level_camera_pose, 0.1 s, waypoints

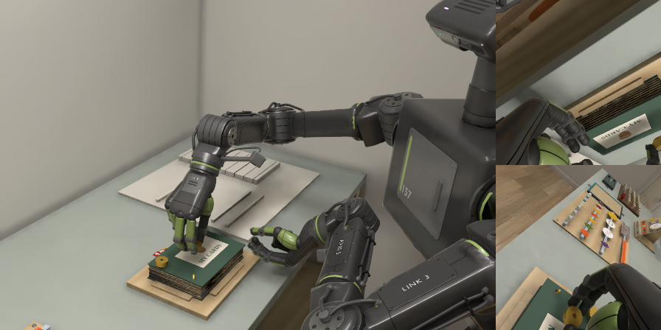R -66 580 862, 2 100 1, -46 2 -89, 17, tips 15 32 124, 24 65 125, 6 63 125, -10 42 56, -22 41 51. L 56 590 903, -91 0 42, -4 -99 -11, 14, tips 15 -32 124, 24 -61 125, 6 -61 125, -10 -40 66, -22 -40 59. Base. Camera 1528, 3 42 90, 100 -7 0
R483645465502600501454502411017t500500500i500500500m500500500r500500500l500500500 L514647476409500542496401489014t500500500i500500500m500500500r500500500l500500500 B500500500

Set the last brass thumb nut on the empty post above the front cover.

R480647458502600500454501411003t501514496i499493498m500494498r501500500l501499501 L514647476409500541495401489015m500500499
